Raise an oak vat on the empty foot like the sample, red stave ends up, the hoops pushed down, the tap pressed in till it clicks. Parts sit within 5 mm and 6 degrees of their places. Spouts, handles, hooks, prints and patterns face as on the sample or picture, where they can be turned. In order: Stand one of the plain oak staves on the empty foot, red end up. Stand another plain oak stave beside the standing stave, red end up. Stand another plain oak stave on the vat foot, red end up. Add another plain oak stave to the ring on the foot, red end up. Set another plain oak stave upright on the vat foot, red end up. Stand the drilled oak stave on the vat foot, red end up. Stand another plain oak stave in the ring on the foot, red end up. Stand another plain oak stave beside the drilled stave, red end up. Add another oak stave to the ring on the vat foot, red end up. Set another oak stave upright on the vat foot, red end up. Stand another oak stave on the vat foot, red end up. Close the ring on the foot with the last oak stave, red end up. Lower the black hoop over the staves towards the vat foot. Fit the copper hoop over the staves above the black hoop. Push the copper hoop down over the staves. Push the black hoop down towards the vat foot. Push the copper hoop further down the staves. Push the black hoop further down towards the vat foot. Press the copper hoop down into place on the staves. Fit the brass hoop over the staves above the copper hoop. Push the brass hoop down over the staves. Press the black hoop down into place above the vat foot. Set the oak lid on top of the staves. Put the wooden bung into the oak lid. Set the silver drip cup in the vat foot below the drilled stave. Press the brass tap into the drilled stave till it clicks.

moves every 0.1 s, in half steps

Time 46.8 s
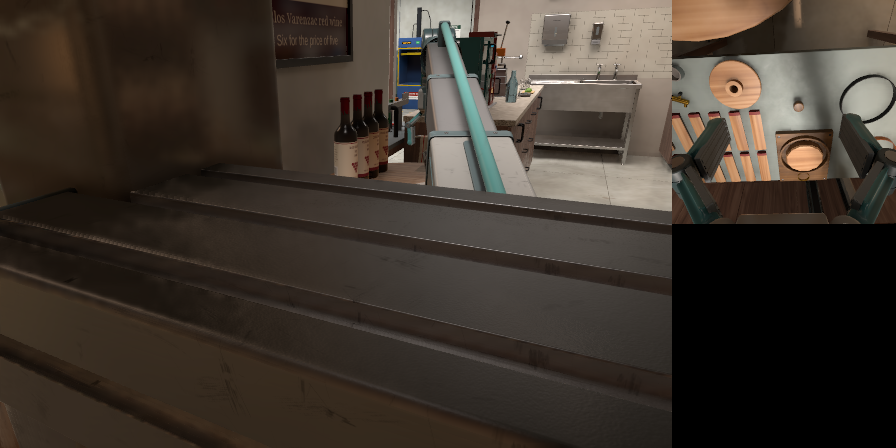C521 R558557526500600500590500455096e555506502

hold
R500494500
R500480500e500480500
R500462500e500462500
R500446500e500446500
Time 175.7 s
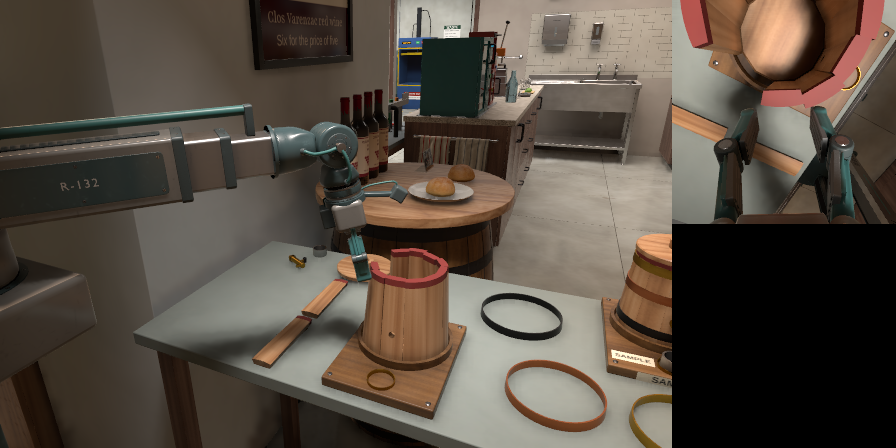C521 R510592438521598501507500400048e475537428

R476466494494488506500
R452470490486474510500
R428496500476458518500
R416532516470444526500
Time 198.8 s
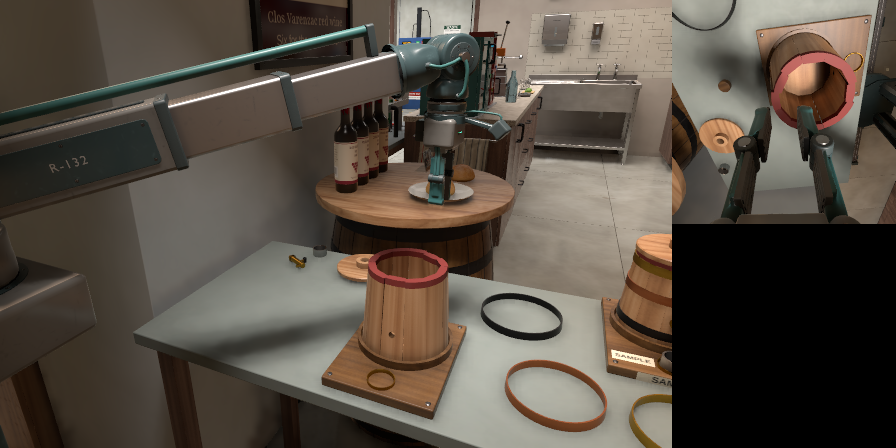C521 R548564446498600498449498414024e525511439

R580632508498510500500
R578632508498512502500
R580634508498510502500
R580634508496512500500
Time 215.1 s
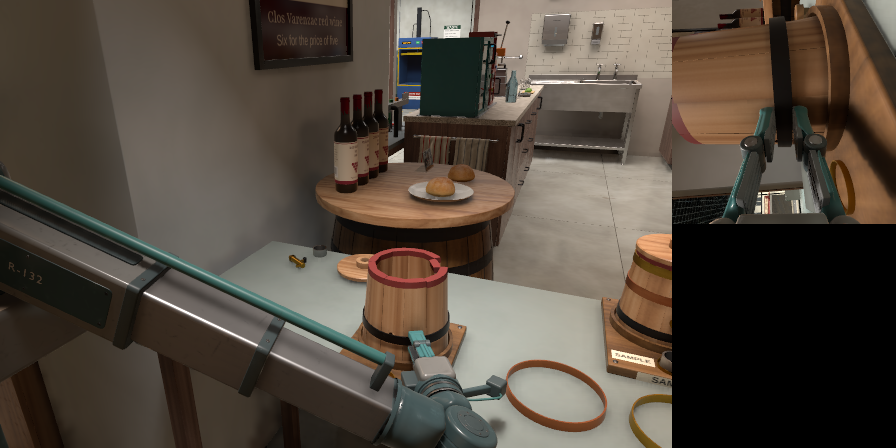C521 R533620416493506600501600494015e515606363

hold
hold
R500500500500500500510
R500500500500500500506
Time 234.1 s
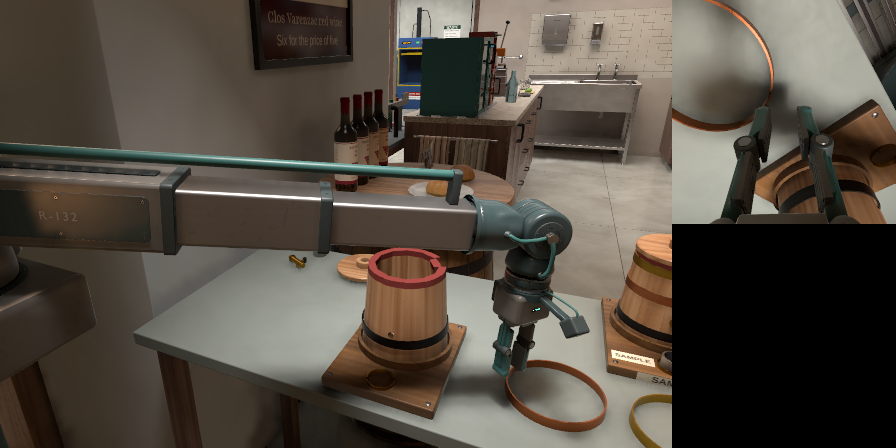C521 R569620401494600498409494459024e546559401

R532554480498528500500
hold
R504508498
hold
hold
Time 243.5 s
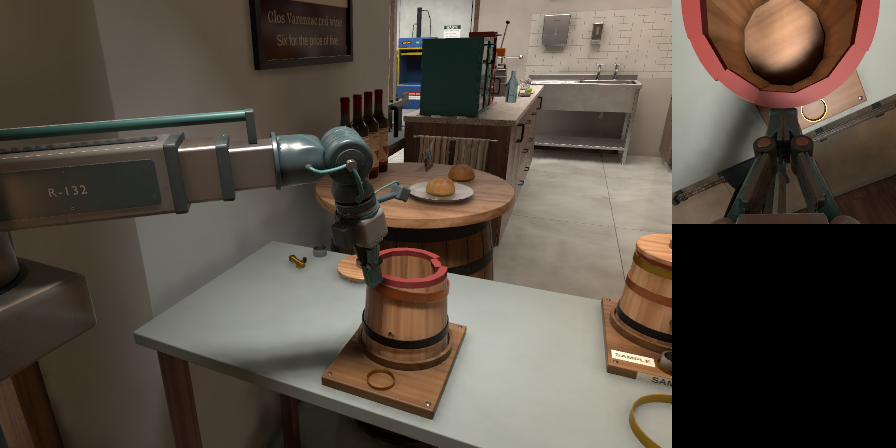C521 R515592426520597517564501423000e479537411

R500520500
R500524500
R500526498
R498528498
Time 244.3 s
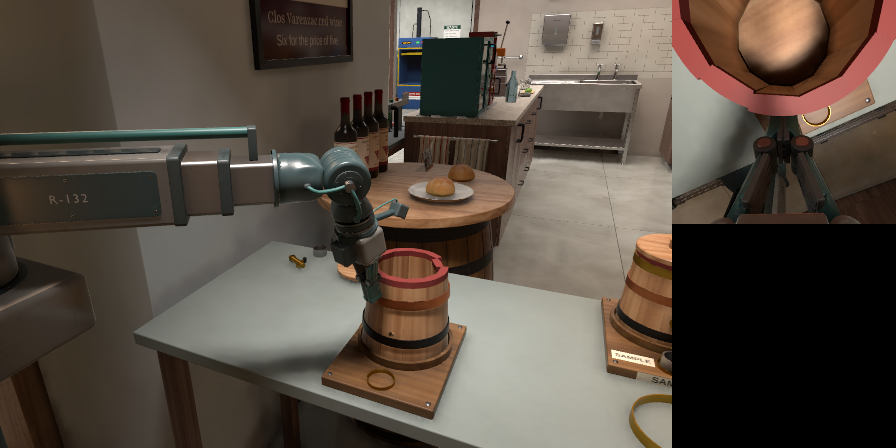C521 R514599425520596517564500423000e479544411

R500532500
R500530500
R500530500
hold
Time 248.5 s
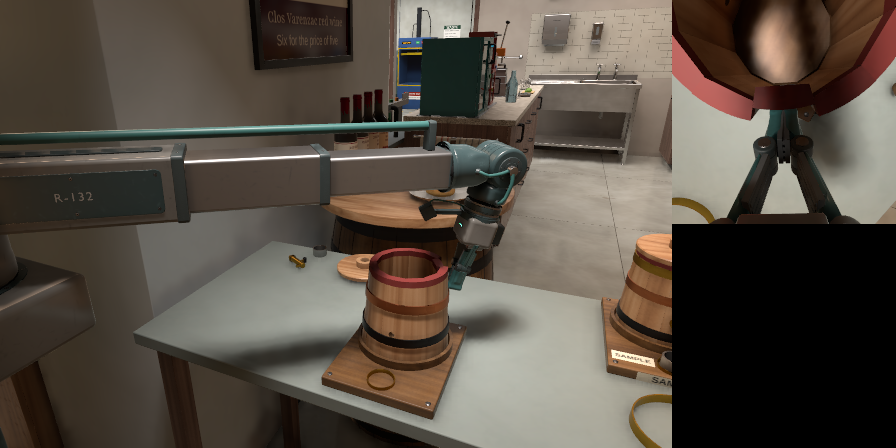C521 R554603440474597498495500600000e545547435

R498524500
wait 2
R496512500
R500506500
R512504502500500502500
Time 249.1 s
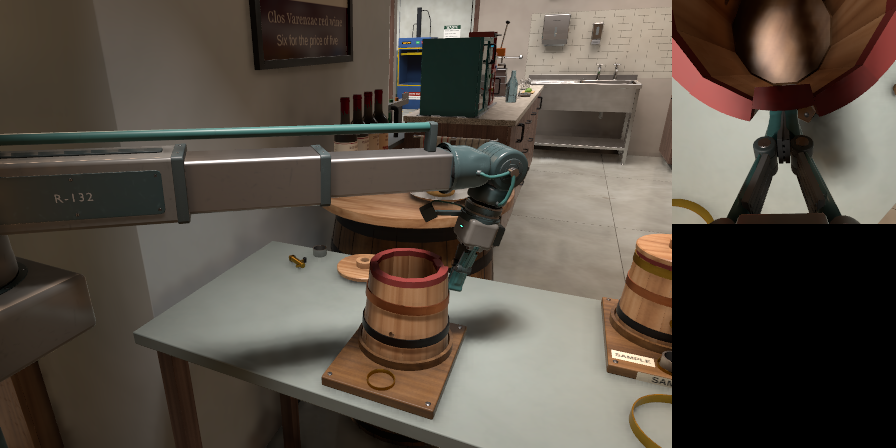C521 R554603440474596498495500600000e545547435

R524510502500500508500
R524530502500500512500
R510546500500500514500
R494544500500500512500
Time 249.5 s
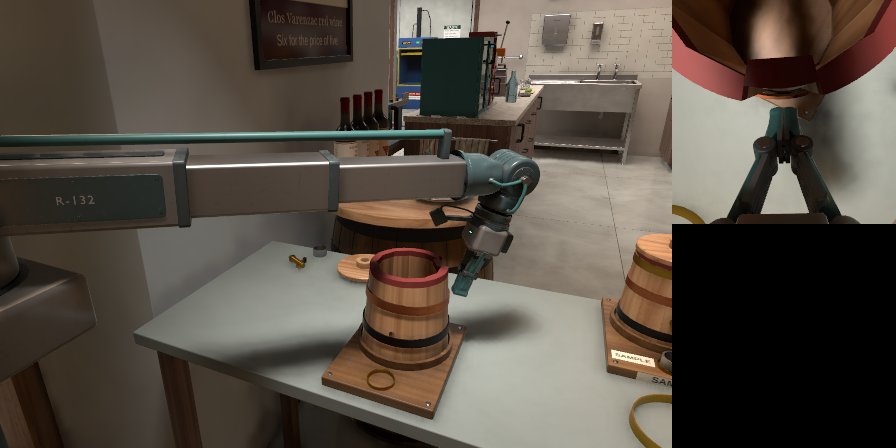C521 R557607441468595498495500600000e551551435

R486534500
hold
R494508500
hold
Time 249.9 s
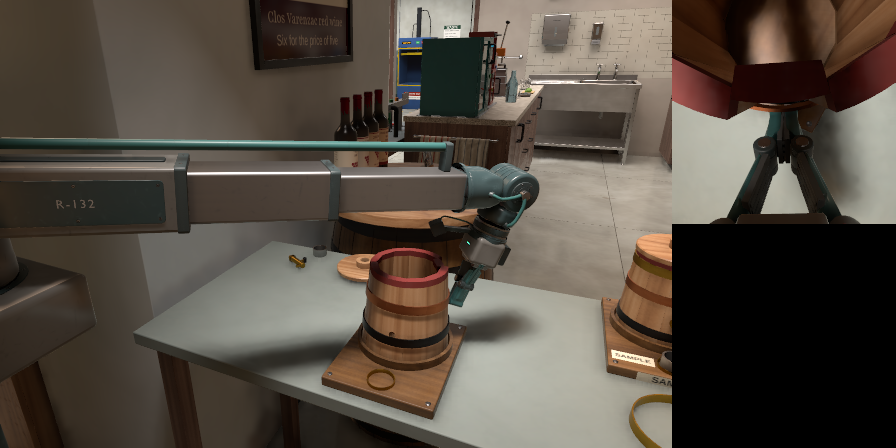C521 R555611441465594498495500600000e551556435

hold
R500516500
R498530500
R498532500
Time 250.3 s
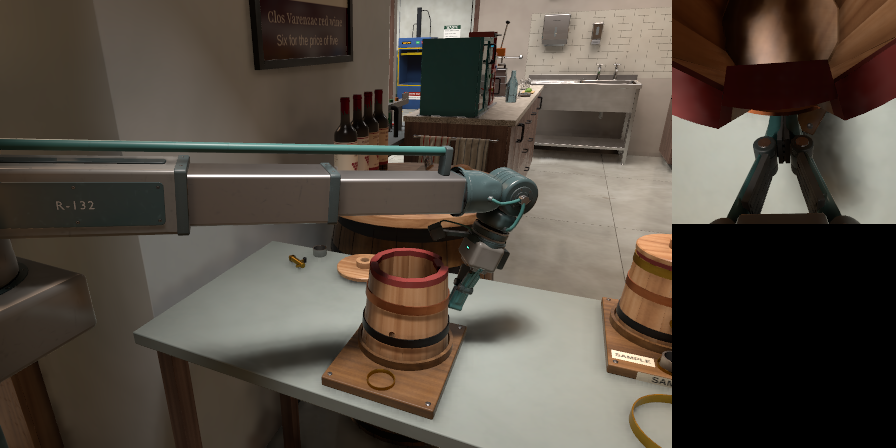C521 R555614441465594498495500600000e551557435

R500526500
R500522500
R500524500
R500526500
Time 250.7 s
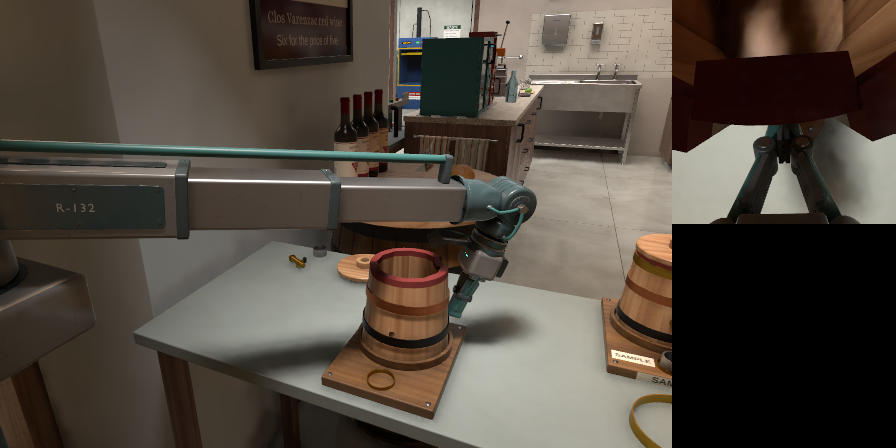C521 R555617441465594498495500600000e551561435

R500530500
R500528500
R498526498
R498522498
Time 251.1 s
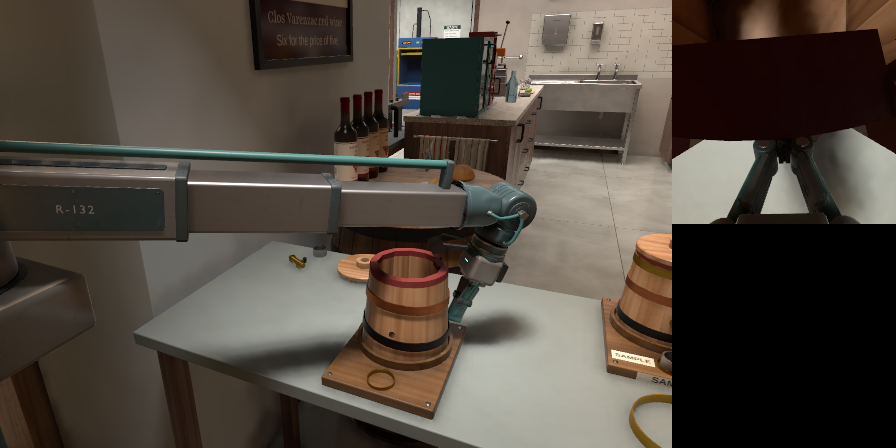C521 R555620441465594499495500600000e551564435

hold
hold
hold
R498504498
R500490490498508498500
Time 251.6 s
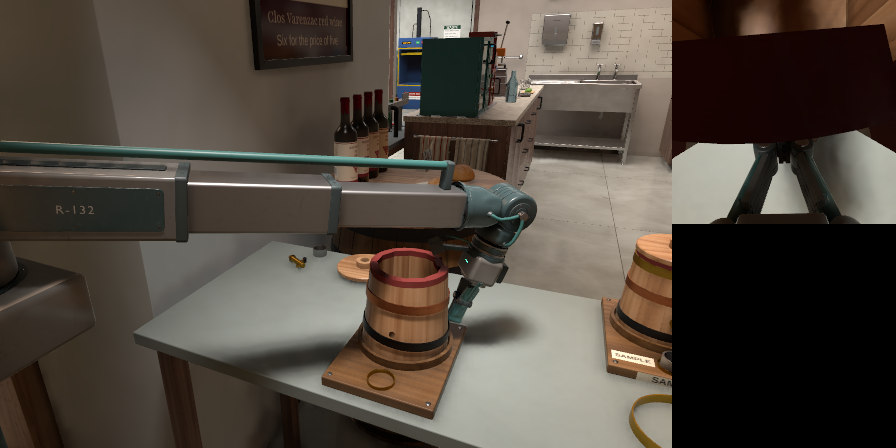C521 R555620441465594499495500600000e551564435

R500474460498544496500
R498460426498584494500
R482454402498614494500
R460456398498628496500
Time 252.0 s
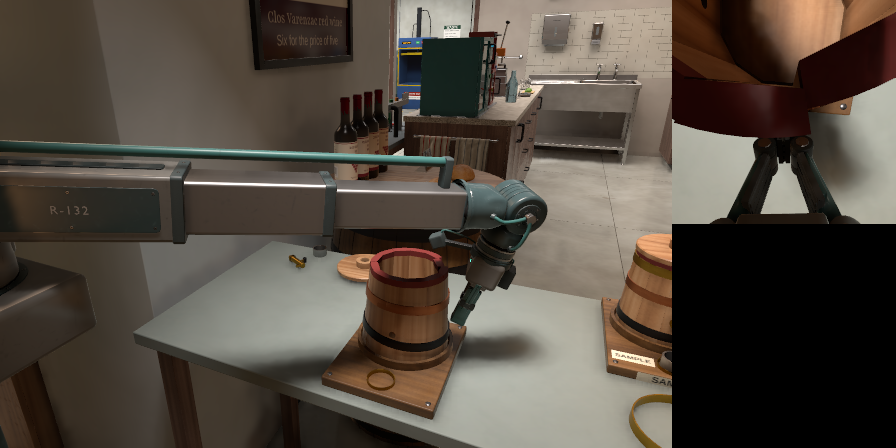C521 R554614429471595513541501591000e548559421

R436460408498632496500
R416462420498634498500
R402462438496634498500
R394462458496634498500
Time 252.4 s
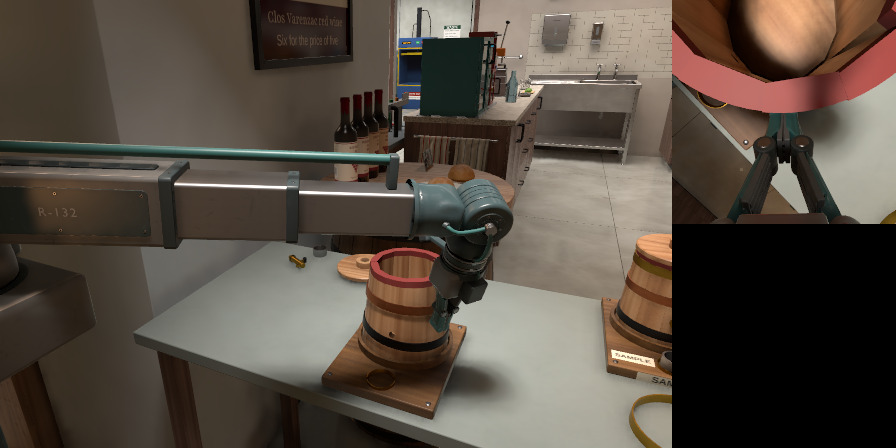C521 R540608416489595528593500537000e526552400

R388462482496634500500
R384462502496634500500
R388464526496634502500
R398464544496632502500
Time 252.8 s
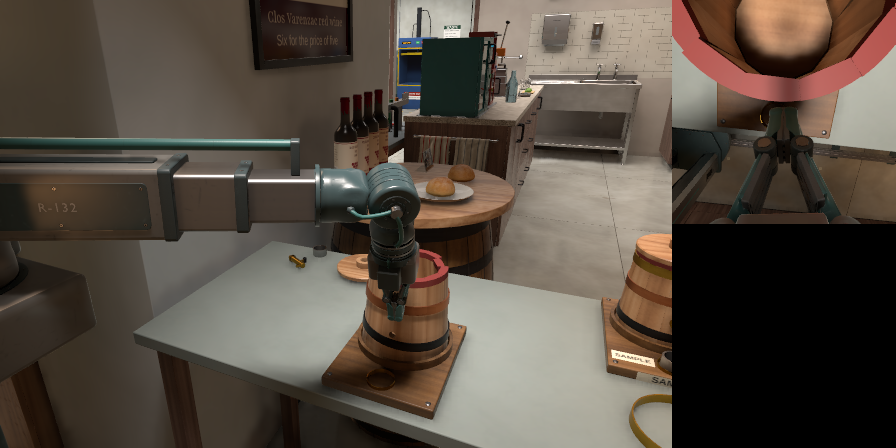C521 R521601416510596525592500461000e494546399

R420470558498620502500
R444478562498606502500
R470488558500580502500
R488496546500558502500
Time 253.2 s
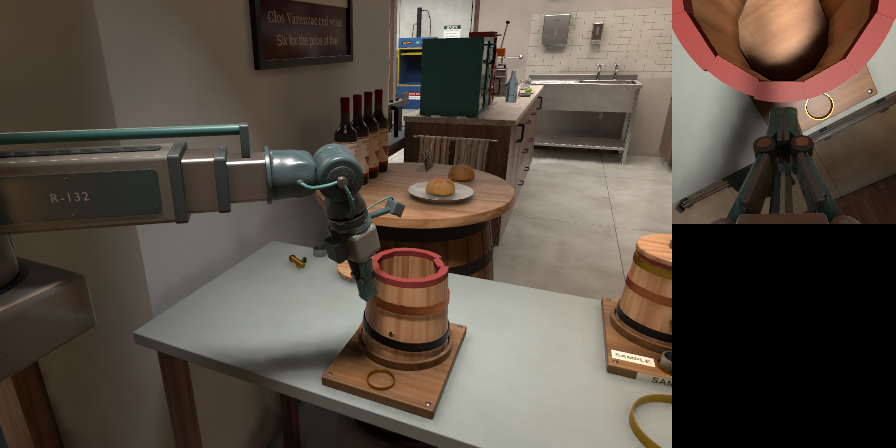C521 R512598426522597515556500417000e476542411

R498500530500532500500
hold
hold
R500500500
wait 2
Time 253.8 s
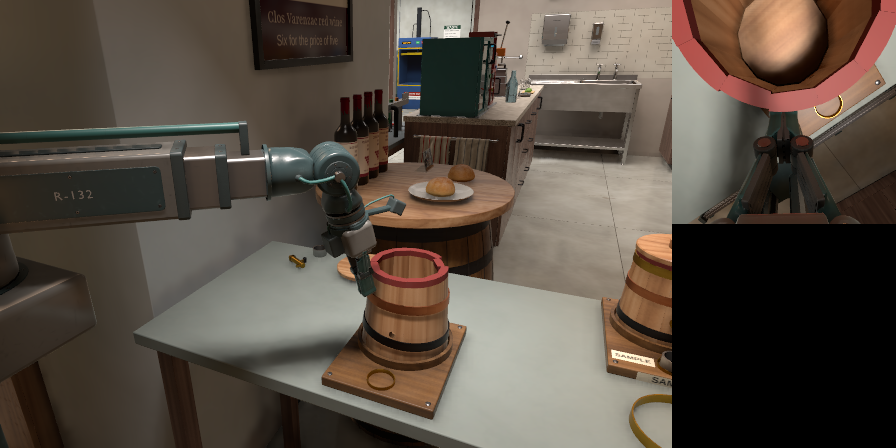C521 R512598429523597512548500412000e475542416

R502502500
R502506502
R502508502
R500512502
R500516500
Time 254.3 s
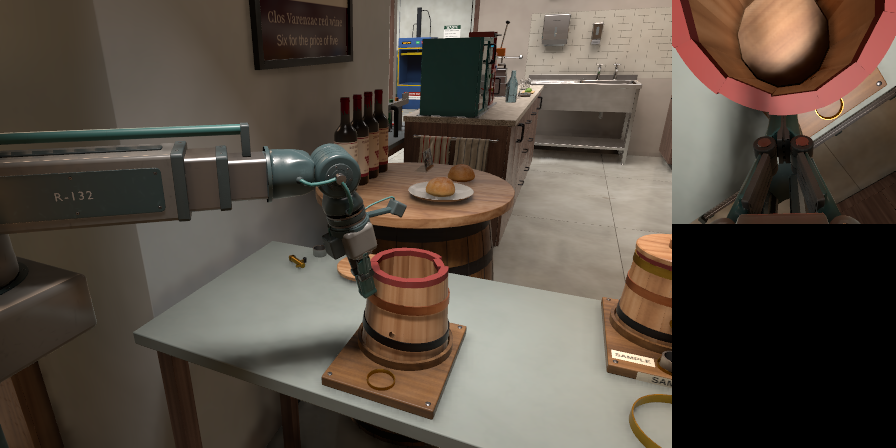C521 R512599429523597512548500412000e475543416

R498522498
R498526498
R498530498
R498534498
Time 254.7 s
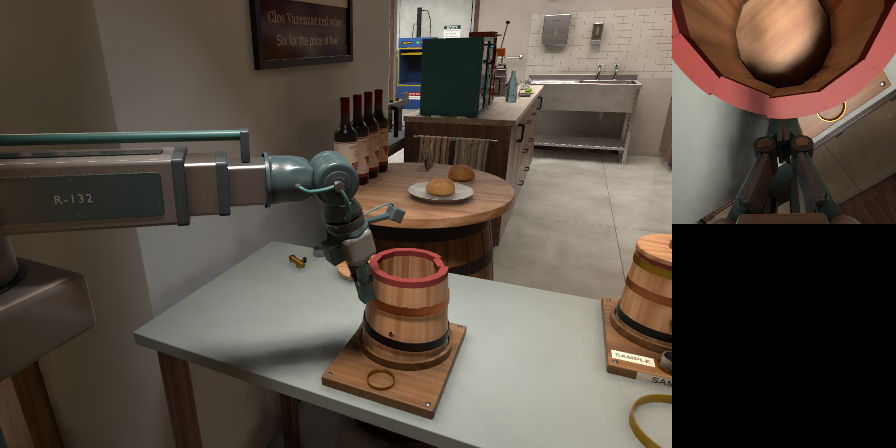C521 R512602429523596513548500412000e475546416

R498526498
R498522500
hold
R500518500
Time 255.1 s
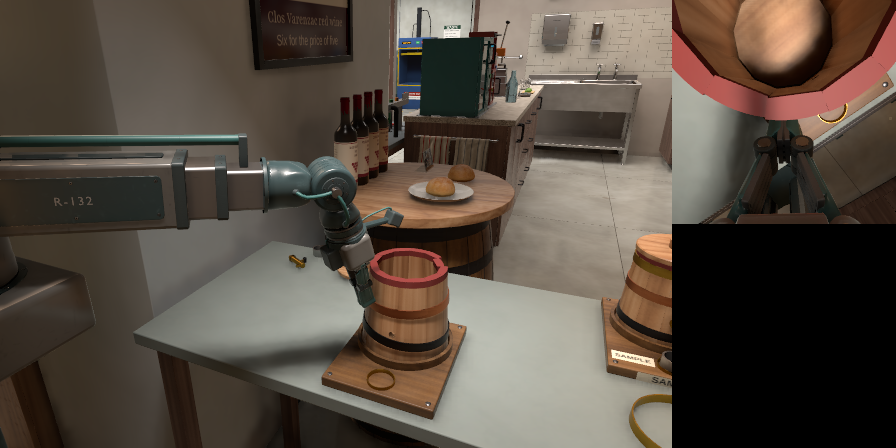C521 R512603429525596513548500412000e474547415

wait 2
R500506500
R496498502498506504500
R482500520498532502500
R468508542498562500500
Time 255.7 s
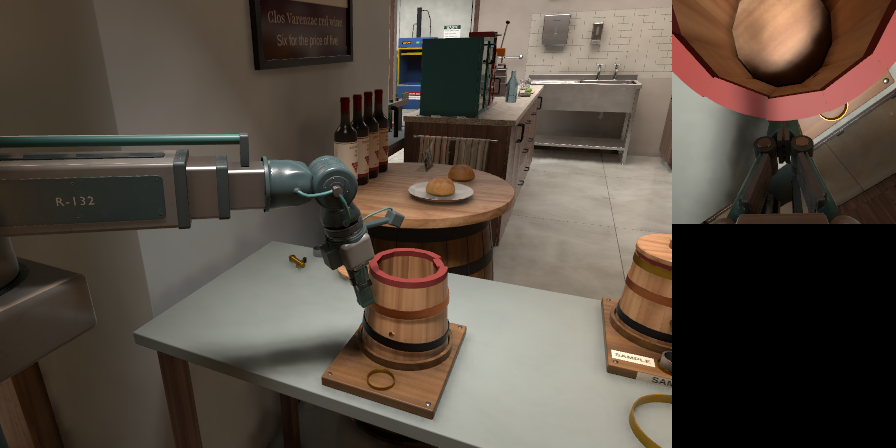C521 R510603430524596510540500408000e471547419

R470520568498590496500
R484532584498604494500
R500538590500608490500
R508540588500604486500
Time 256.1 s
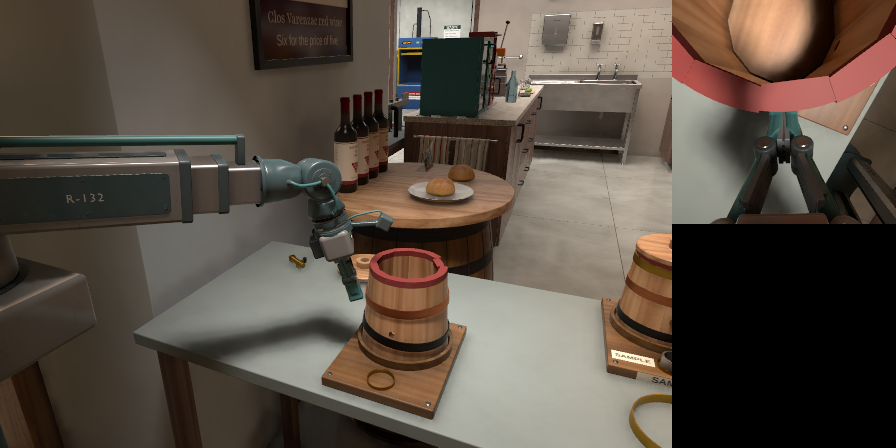C521 R508607442528596496491498400000e469551434

R516538566500584488500
R520534542500558490500
R520522518502532494500
R510512506502514498500
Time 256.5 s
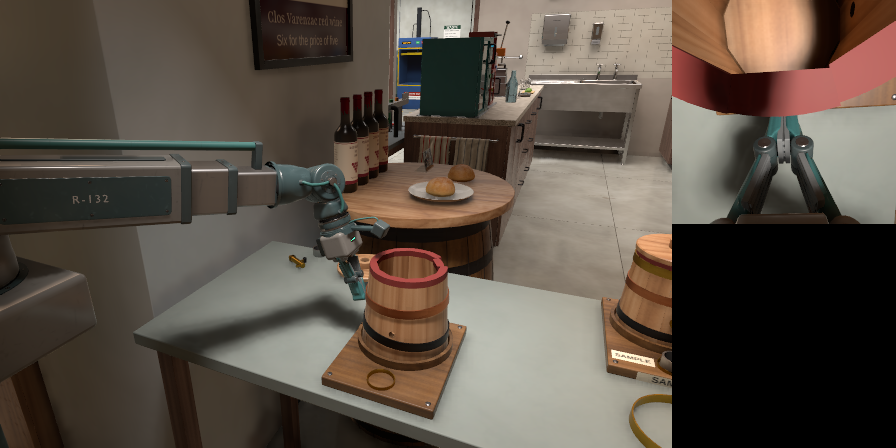C521 R510613451530594484453500412000e472556447

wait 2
R500500500500500500500
hold
R502502500
R502506500
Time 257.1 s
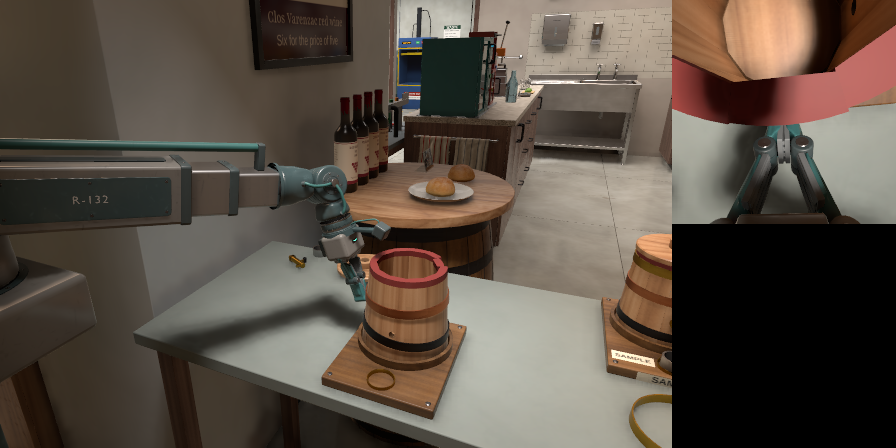C521 R511614451530594483451500413000e472557448

R504508498
R502510498
R502512500
R500516500
